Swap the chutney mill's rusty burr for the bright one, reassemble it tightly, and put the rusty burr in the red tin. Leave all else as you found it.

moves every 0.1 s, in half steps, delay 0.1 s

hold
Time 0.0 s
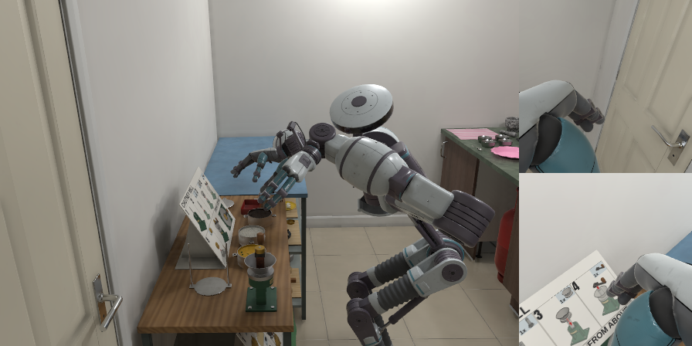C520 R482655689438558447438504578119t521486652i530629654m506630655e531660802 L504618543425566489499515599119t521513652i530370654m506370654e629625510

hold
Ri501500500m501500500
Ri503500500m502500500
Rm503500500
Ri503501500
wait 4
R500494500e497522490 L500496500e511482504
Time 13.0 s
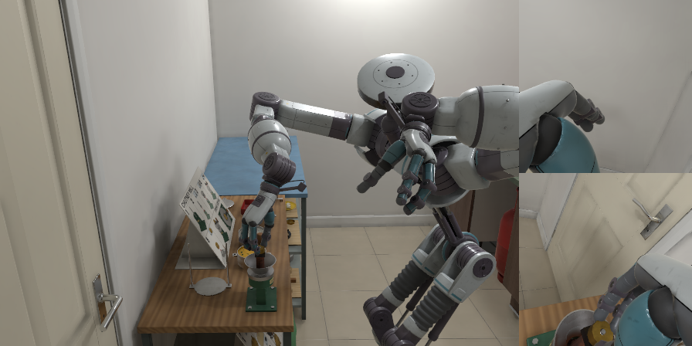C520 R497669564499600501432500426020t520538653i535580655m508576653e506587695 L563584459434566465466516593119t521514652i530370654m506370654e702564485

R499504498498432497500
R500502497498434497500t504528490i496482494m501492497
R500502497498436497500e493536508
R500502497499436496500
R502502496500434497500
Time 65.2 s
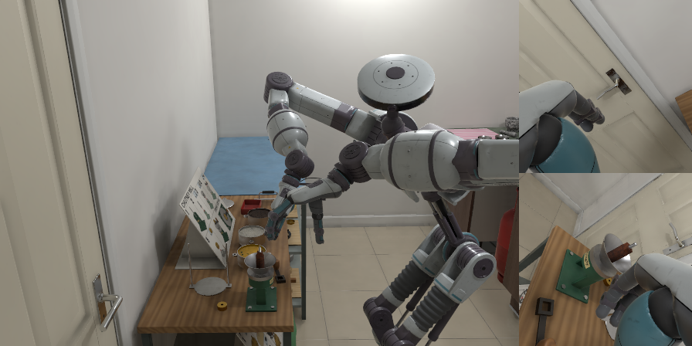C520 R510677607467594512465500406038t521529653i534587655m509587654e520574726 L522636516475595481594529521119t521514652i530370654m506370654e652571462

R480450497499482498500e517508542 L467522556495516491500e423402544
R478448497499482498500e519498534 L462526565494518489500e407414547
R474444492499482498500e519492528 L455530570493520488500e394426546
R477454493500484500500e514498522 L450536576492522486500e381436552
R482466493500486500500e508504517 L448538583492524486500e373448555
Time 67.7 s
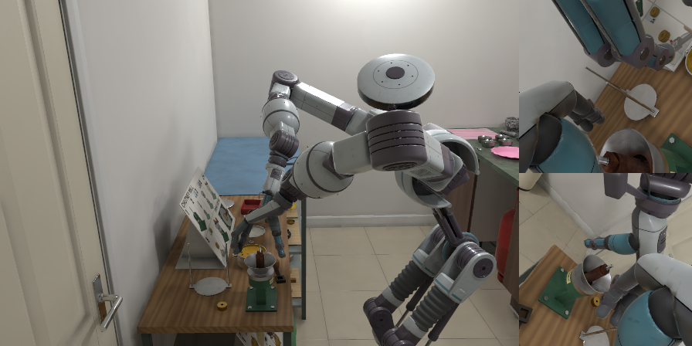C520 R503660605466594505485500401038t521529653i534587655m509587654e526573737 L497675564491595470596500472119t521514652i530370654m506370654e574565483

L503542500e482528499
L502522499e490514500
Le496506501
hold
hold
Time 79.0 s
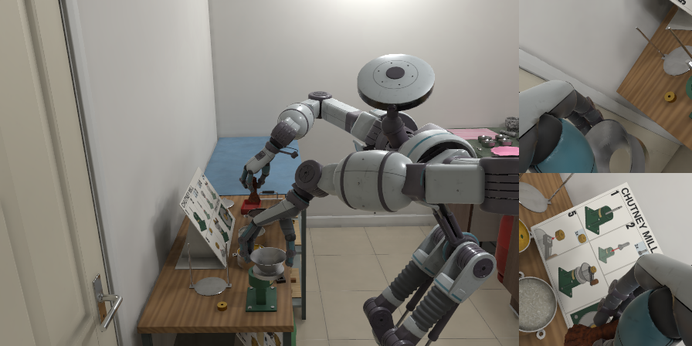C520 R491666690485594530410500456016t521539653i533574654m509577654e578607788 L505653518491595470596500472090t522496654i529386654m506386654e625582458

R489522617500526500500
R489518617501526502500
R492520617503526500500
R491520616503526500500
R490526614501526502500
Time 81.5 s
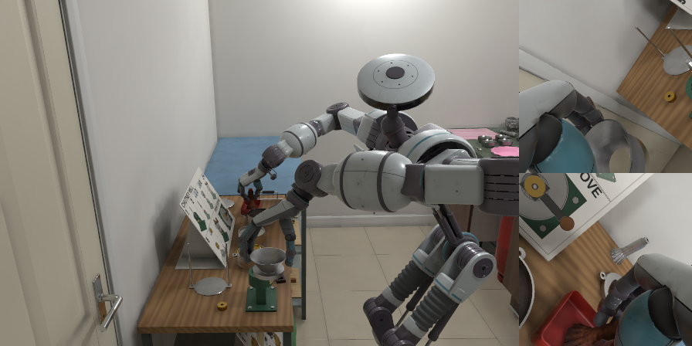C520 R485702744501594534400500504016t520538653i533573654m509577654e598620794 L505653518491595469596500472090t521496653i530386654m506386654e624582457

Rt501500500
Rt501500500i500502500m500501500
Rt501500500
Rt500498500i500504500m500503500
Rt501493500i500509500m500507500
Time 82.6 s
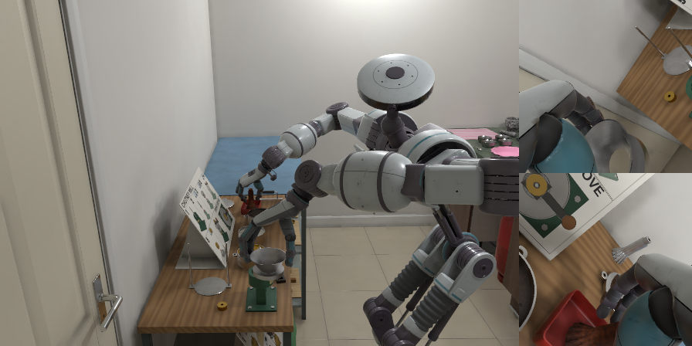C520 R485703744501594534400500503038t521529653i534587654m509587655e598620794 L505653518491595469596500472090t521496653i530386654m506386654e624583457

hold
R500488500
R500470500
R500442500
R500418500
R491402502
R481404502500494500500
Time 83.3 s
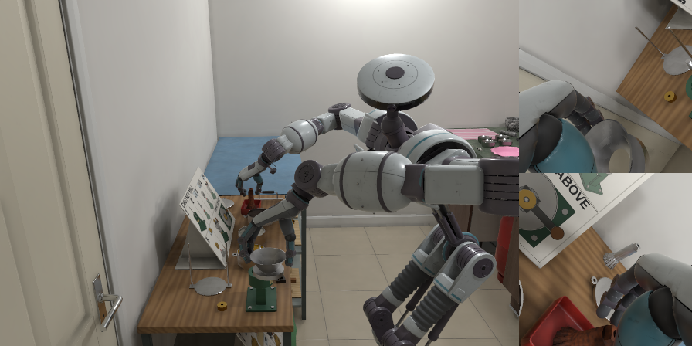C520 R485690744501594534400500503038t521529653i534587654m509587655e601620795 L505653518491595469596500472089t521496653i530386654m506386654e624583457

R467434503500482500500
R458468505502468499500
R449494506500462500500 Lt502486501
R442502507500460500500
R439506507497460500500
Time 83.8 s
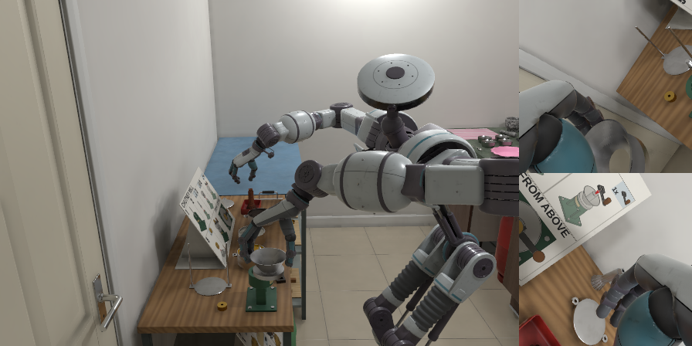C520 R475678745494594534402500482038t521529653i534587654m509587655e599619795 L505653518491595469596500472090t522496653i530386654m506386654e624583457

R438506508498458501500
R438504508498458501500
R439504509498458501500
R439506509498460501500
R439506509498460501500
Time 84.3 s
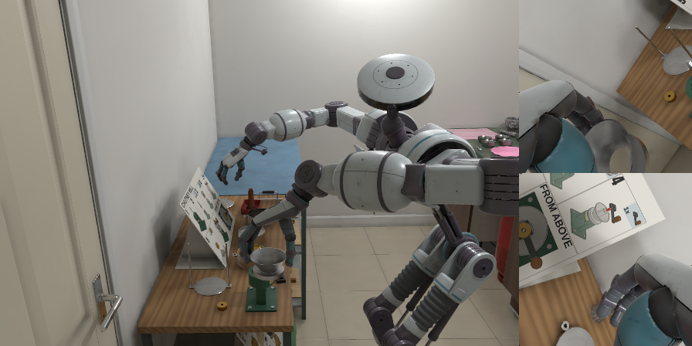C520 R461679746484594530413501451038t521529653i534587654m509587655e593616793 L505653518491595469596500472090t522496654i530386654m506386654e624583457

R439506507498460501500
R438506508500458500500
R438506508500458500500
R439504509500460500500e433484476
R439504509498460501500e432484471
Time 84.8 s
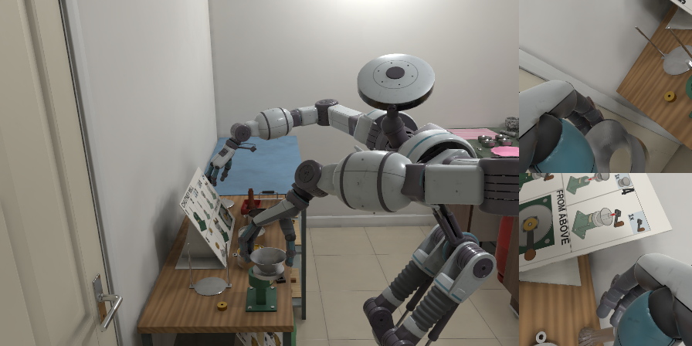C520 R445681748474594522435500424038t521529653i534587654m509587655e580613789 L505653518491595469596500472090t522496654i530386654m506386654e624582457

R436502509498460501500
R438506508500460500500 Lt500486501
R438504508500460500500
R442504507500462500500
R446504506500466500500
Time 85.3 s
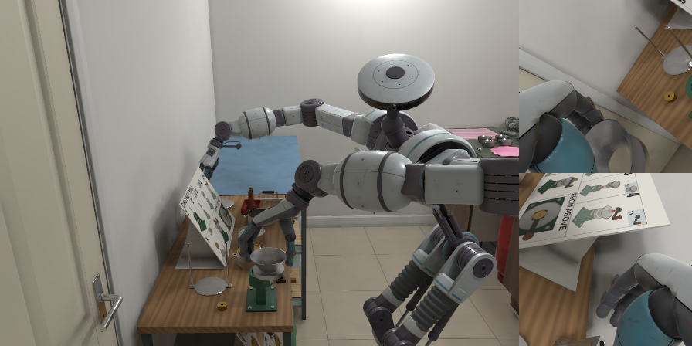C520 R429682750468594512465500406038t521529653i534587654m509587655e561612781 L505653518491595469596500472090t522496654i530386654m506386654e624582457

R461504505501476502500
R475502504501484502500
hold
R497498500
hold
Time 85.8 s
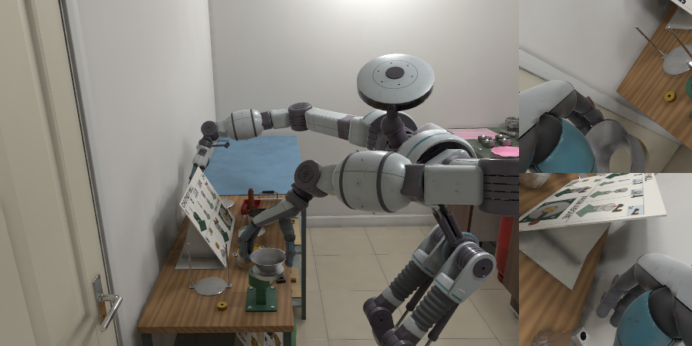C520 R421682751466594505485499401038t521529653i534587654m509587655e548614772 L504653518491595469596500472090t522496654i530386654m506386654e624582457

hold
hold
R503512500e497494500
R507528499500498500500e497500500
R509554498
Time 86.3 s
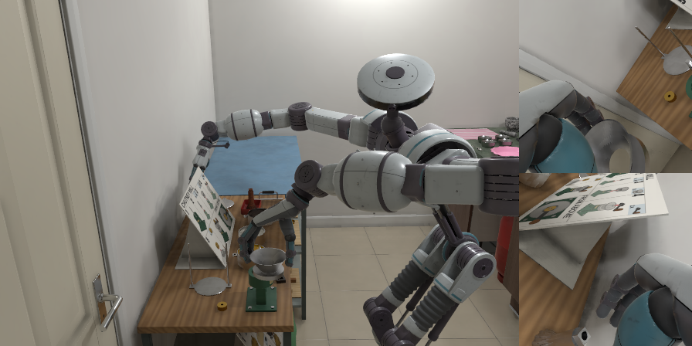C520 R421684751466594505485500401038t521529653i534587654m509587655e548614772 L505653518491595469596500472090t522496654i530386654m506386654e624582457

R509574498500498500500
R504580499
R501568502
R500548500
R502528499
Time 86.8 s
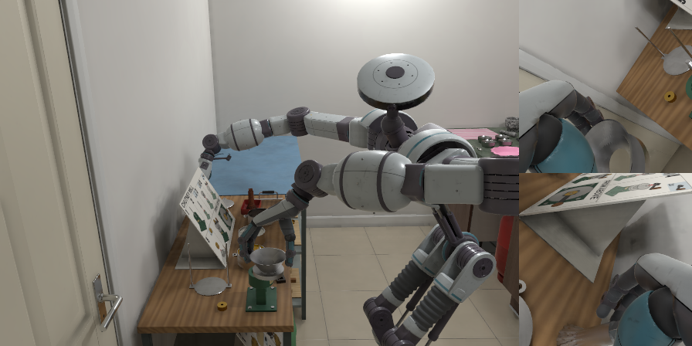C520 R422701751466594505486500401038t521529653i534587654m509587655e547621771 L504653518491595469596500472090t522496654i530386654m506386654e624582457

R500510497
R500504500
hold
Rt500502500i500498500m500496500
Rt500506500i500494500m500493500
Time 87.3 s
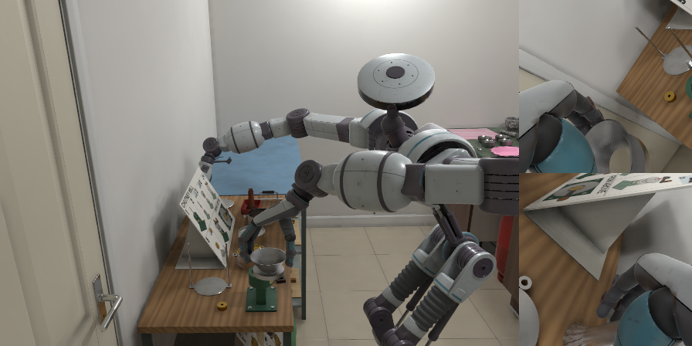C520 R422703751466594505486500401038t521529653i534587654m509587655e547622771 L505653518491595469596500472090t522496654i530386654m506386654e624582457

Rt500509500i500491500m500490500
Rt500510501i500490501m500489500
Rt500510500i500489500m500495499
Rt500498500i500495500m500500499
Rt500504499m500496499
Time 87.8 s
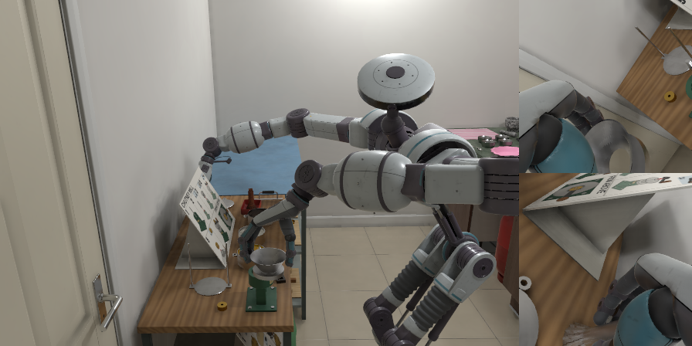C520 R422703751466594505486500401019t521537654i534575655m509577655e547622771 L505653518491595469596500472090t522496654i530386654m506386654e624582457

Rt501512497i499495498m500492498
Rt502518495i499493497m500491497
hold
Rt501517495i498493498m499491497
Ri498493498
R500502500
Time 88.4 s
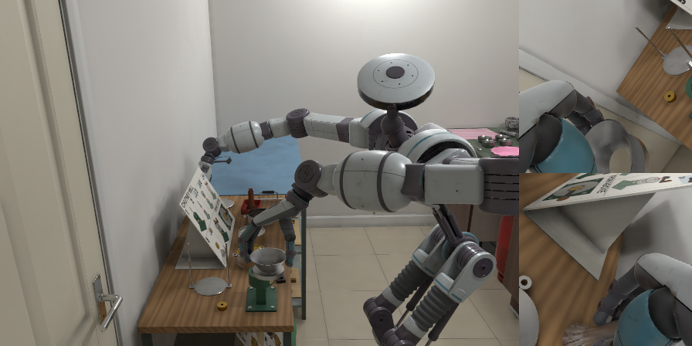C520 R422703751466594505486500401017t522538653i534575655m509576655e547622771 L505653518491595469596500472090t522496654i530386654m506386654e624582457

R500502500
hold
Rt502519495i499491498m500490496
Rt501516496i499492498m500491497
Rt502519495m500490496
Rt502521494i498491497
Rt502523493i498490497m499488495
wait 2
R500490500i498490496e498490501
R500472500500498500500e502484503
R506440498500496500500e510474510
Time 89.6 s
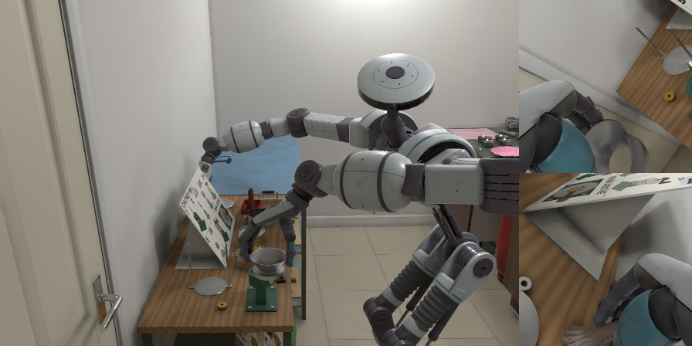C520 R422701751466594505486500401016t522538654i534574655m508575655e547620771 L504654518491595469596500472090t522496654i530386654m506386654e625583457

R515412496500494500500e522462516
R536398487500494500500
R557400482500494500500
R580418473500492500500
R591428470500492500500
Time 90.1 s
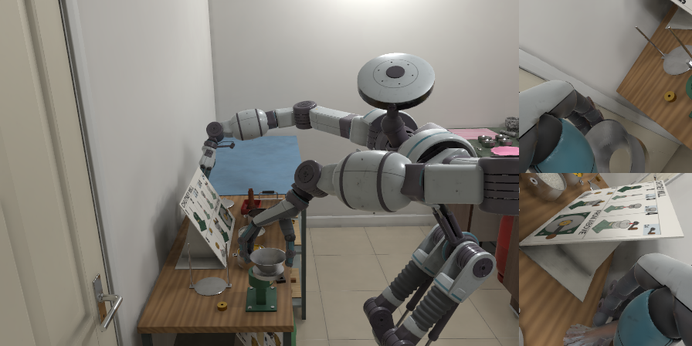C520 R432679747465594503491500400016t522538654i534573654m508575655e559612779 L505653518491595469596500472090t522496654i530386654m506386654e624582457

R600438466500492500500
R600440463499494498500
R600442463499494498500
R599442461497492500500
R596446451497492500500
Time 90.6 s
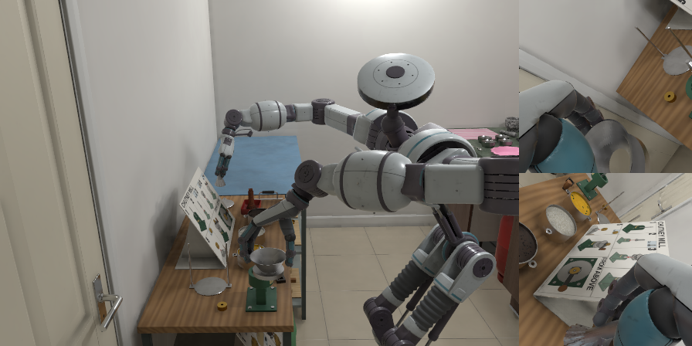C520 R457664737464593502497501400016t522539654i534573654m508575655e580612790 L505653518491595470596500472090t522496654i530386654m506386654e624582457

R588452437499492498500
R573460418499492498500
R558472402499492498500
R541482390499492498500
R529492384499492498500
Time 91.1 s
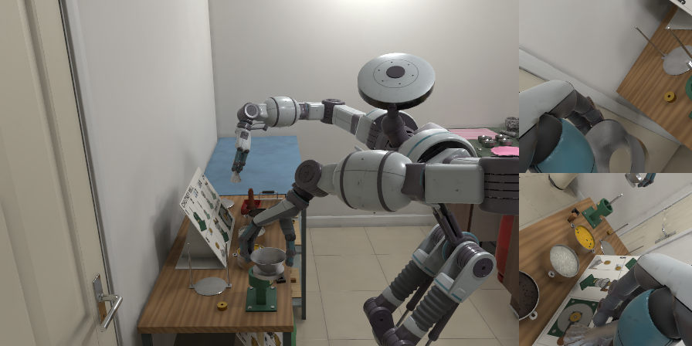C520 R473656719464593500502501400016t522539654i534573654m508575655e588613792 L505653518491595469596500472090t522496654i530386654m506386654e624582457

R524494380500492500500e459482486 Le501500502
R522496382500492500500e455476484
R524490378498494501500
R526488371498492501500
R524496380498494501500
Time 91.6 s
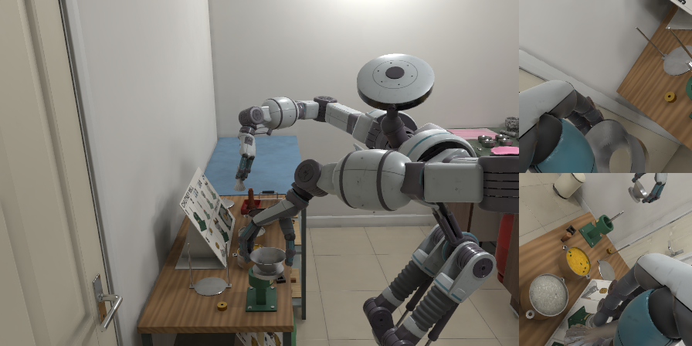C520 R479655687464593498509502400016t522539654i534574654m508575655e575608787 L505653518491595469596500472090t522496654i530386654m506386654e624582458

R522494382498492501500e436474466
R522496384498494501500e432472461
R522494384498492501500e430470458 Le502504499
R523494383498494501500e428474452
R522494382498494501500e426472446
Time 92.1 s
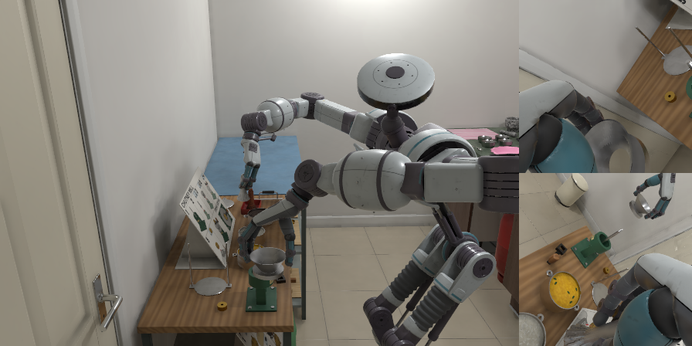C520 R483654660464593496514502401016t522539654i534574654m508575655e561603780 L504653518491595469596500472090t522496654i530386654m506386654e624581458

R522494382498494501500e425466439
R522496382498492501500e424468435
R523494383498492501500e425470429
R521492383498492501500e425466419
R522498384500494500500t500522492i498491497e428468417
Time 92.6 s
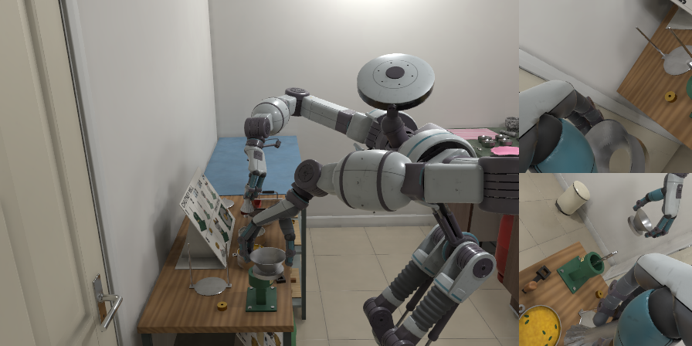C520 R489652627463593494520502402016t522539654i534574654m508575655e538593760 L504653518491595469596500472090t522496654i530386654m506386654e624582458

R521496383498494501500e431468407
R522492382498494501500e435470406
R522494382498492501500e439470401
R523494383498492501500e443474397
R521494383500494503500e448474394
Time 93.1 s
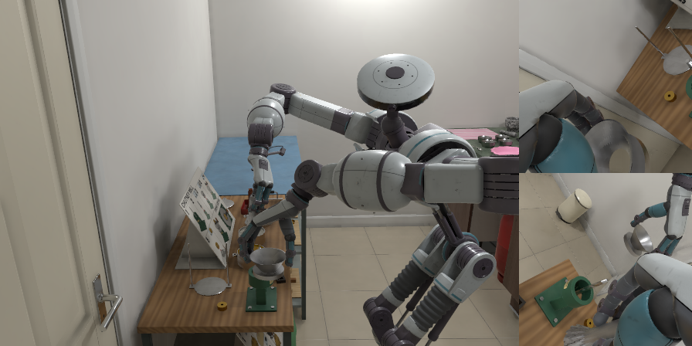C520 R493652600464593493525502403016t522539653i534574654m508575655e524586741 L505653518491595469596500472090t522496654i530386654m506386654e624582458

R521494383498494501500e453480390
R521494383498494501500e458482391
R520496391498494501500e466486397
R518494403498494501500e474488404
R513496429e483492429
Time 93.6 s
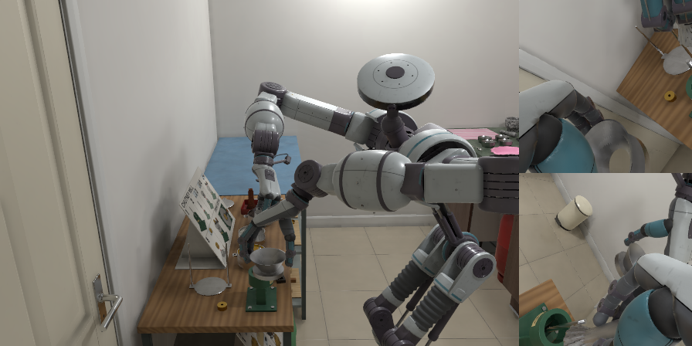C520 R498651571464593491530503405015t522539653i534574654m508575655e512581714 L504653518491595469596500472090t522496654i530386654m506386654e624581458

R509496455498498501500
R503498480
R499496496498498501500
hold
hold
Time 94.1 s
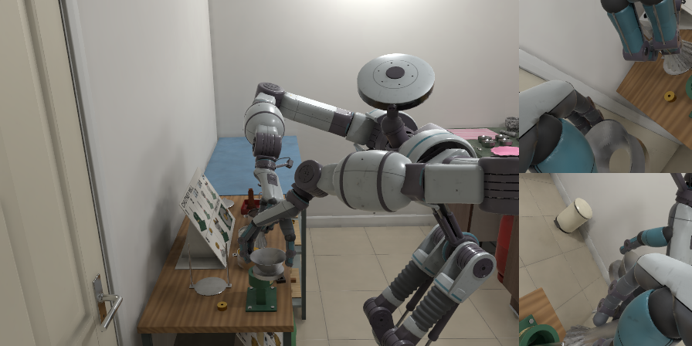C520 R499650563464593490532502405015t522539653i534574654m508575655e509580703 L505653518491595469596500472090t522496654i530386654m506386654e624582458

hold
R500500500
R500500503499500496500
R501502504
R501506504
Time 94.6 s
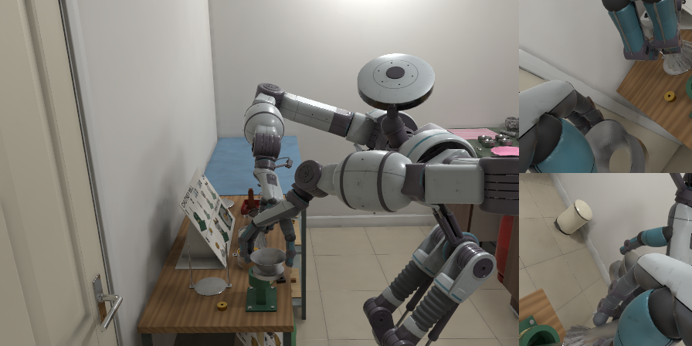C520 R499651563465593490532501405015t522539653i534574654m508575655e509581704 L505653518491595469596500472090t522496654i530386654m506386654e625582458

R501508502
R500510500
R502510499t500522493m500487494
R502512499
R503510500
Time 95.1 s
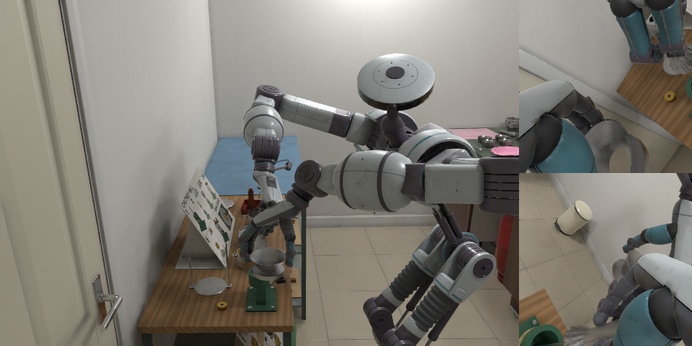C520 R500653563465593489532501405016t522539653i534574654m508575655e509583704 L505653518491595469596500472090t522496654i530386654m506386654e624582458

R503510500
R506508501
R503508500e500498497
R503508500e500498497
R500508500e500498500
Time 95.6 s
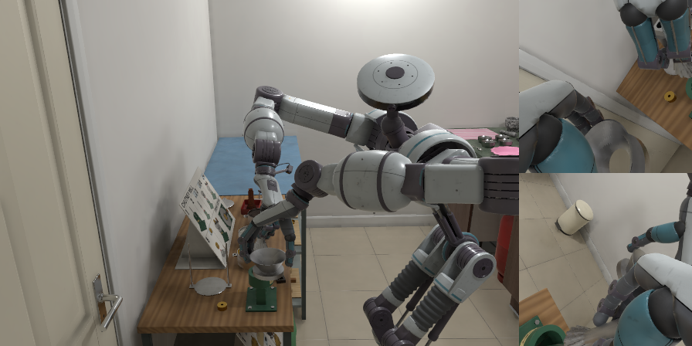C520 R500656563465593490532501405016t521539653i534574654m509575655e508583704 L505653518491595469596500472090t522496654i530386654m506386654e624582458

R500508500
R498508501
R498508501500500497500
R496506501499500496500
R493506501499500496500
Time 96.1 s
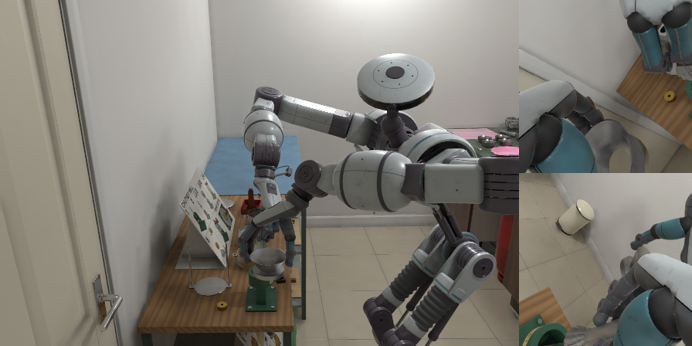C520 R499659563467594489532501405016t521539653i534574654m509575655e508585704 L505653518491595469596500472090t522496654i530386654m506386654e624582458

R493508501499500496500
R496506501499500496500
hold
hold
hold
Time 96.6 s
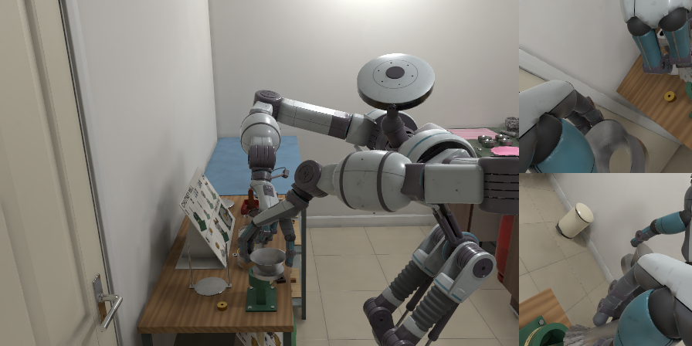C520 R498660563469595489532499405016t521539653i534574654m509575655e507588704 L504653518491595469596500472090t522496654i530386654m506386654e624582458

R498508501500500503500
R498522501
R498544501500500503500e496512495
R498560501
R498572501
R500570500
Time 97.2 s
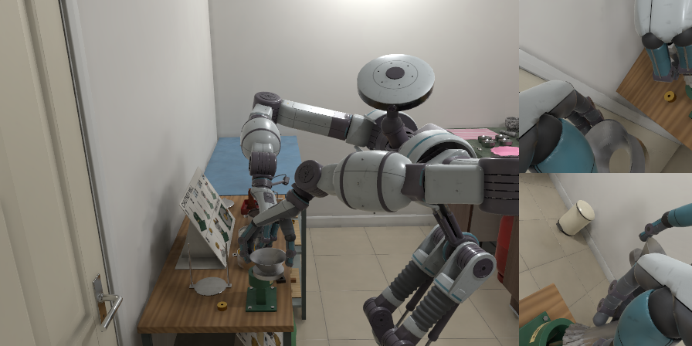C520 R498668564468594489532500405016t521539653i534574654m509575655e507590703 L505654518491595469596500472090t522496654i530386654m506386654e625582458

R501560502e494528489
R501546502e495520491
R500530500e497510490
R500524500t500516495i499493498m500490495
R500512500t500506499i500498500m500497499
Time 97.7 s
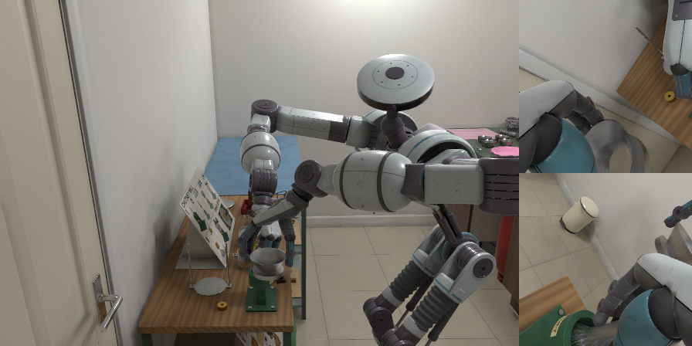C520 R498682564468594489532500405016t521539653i534574654m509575655e505598701 L505653518491595469596500472090t522496654i530386654m506386654e624582458

Rt500499500i500501500m500501500
hold
Ri499501500m500501500
Rt500500499i500501500
Rt500498500i500503500m500503500
Rt500494500i500508500m500508499
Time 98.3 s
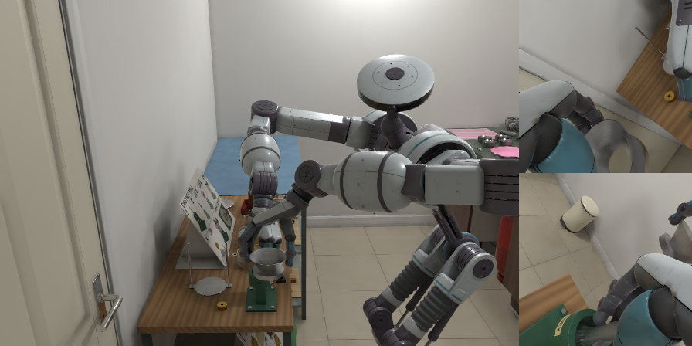C520 R498684563468594489532500405022t521536653i534576655m509578656e505598701 L505653518491595469596500472090t522496654i530386654m506386654e625583458

Rt500491500i499512500m500512499
Rt500493500i500509500m500508499
R500500500t500498500i500504500m500503500
Rm500499500
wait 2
R500488500
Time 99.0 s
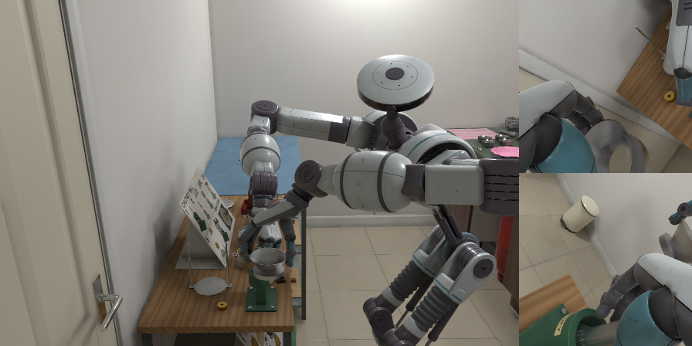C520 R498684564468594489532500405038t521529653i534587655m509588655e505598701 L505653518491595469596500472090t522496654i530386654m506386654e625583458

R500470500
R500442500
R501418502t500499500i500501500m500501500e511452511 L500498503
R502400506t500498500i500502500m500502500 L499498511
R505398516500504500500 L497498525
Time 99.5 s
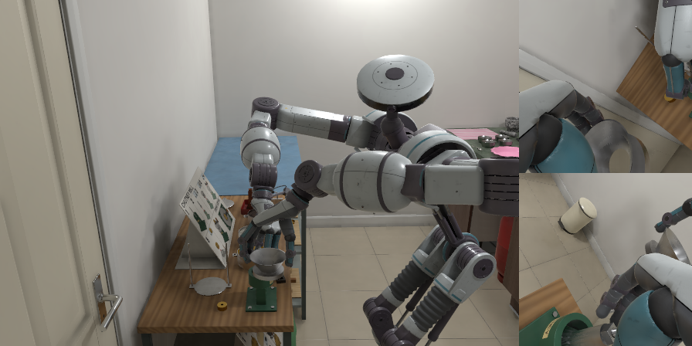C520 R498674564468594489532500405039t521529653i534587655m509588655e506593703 L504653518491595469596500472090t522496654i530386654m506386654e624582458

R513432543502518499500 L492498552502500499500
R519464571500532500500e532444561 L487496578
R528492592500540500500 L483494599502500499500e420436537
R529496599500540500500 L482494607
R530502601502540499500 L483496612503500500500
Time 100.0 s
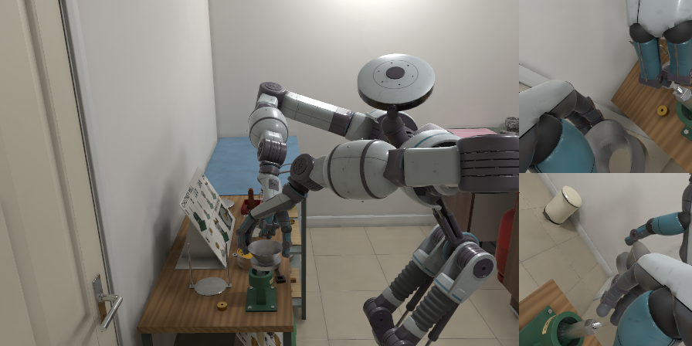C520 R502659576466594495514500401042t521527653i534589655m509589655e513580715 L502653532491595470596500472090t522496654i530386654m506386654e613571463

R529502596503540500500 L482496610503500500500
R528510592501540502500 L482502607504500499500e408452561
R526518583501540502500 L484514601e408466561
R521534567502540499500 L490550569504502499500e422500540
R515550549503540500500 L496582534e438530515
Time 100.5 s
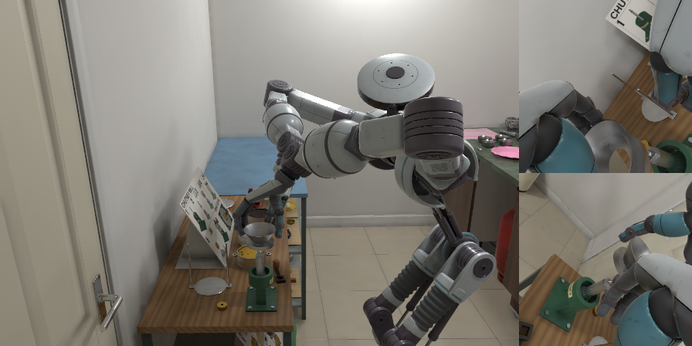C520 R510661602466594507476499403042t521527653i534589655m509589655e521584735 L498654562492596472596500472090t522496654i530386654m506386654e585557481

R508570524503540500500 L500592503e456550496
R505582506503540500500 L504580495504500505500
R502596499503538500500e455562439 L508566494505500509500
R500602500501534502500e458568439 L512556496505500514500e495530484
R502604499501520502500e468570452 L512544499504500512500e499552476
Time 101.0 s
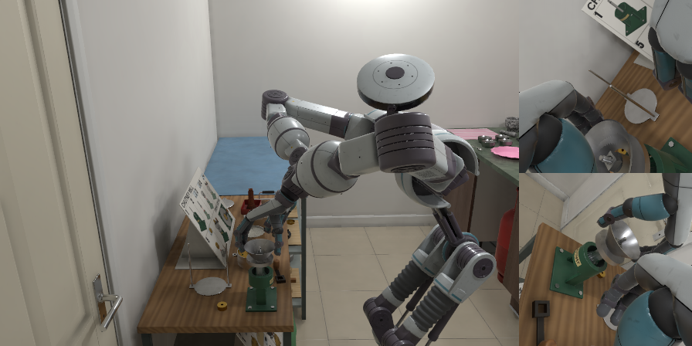C520 R512680608472594519445500417042t521527653i534589655m509589655e513597726 L499674564489596475596504472090t522496654i530386654m506386654e578568479

R503598500e478568469 L509534498503500510500
R502572499 L506524498
R502548499 L502518499
R500520500 L497510502
L495508504
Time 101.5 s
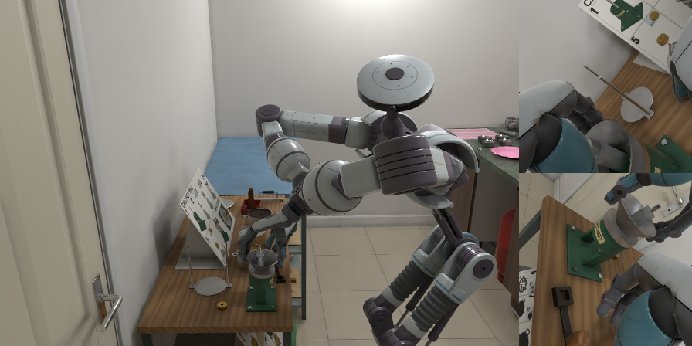C520 R512698608472594521440500420042t521527653i534589655m509589655e510608722 L500681563483596477595510472090t522496654i530386654m506386654e578577475

L492506503
L491504502
L493504501499500496500
L493502501498500491500
L494502502
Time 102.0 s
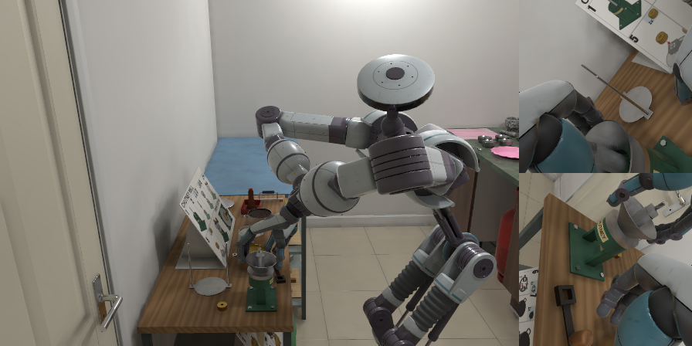C520 R512699608472594521440500420042t521527653i534589655m509589655e510609722 L498683564485596476596508472090t521497654i530387655m506387654e575576477

L497500502498500497500
hold
hold
L497500500499500496500
L496502501498500491500
